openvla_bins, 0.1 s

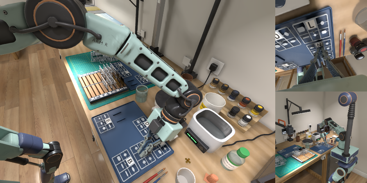R 22 228 521, -44 79 42, 51 61 -61, 3. Base. Camera 1338, 6 -73 -68

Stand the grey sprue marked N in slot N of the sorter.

128 126 126 128 128 128 0 128 128 128
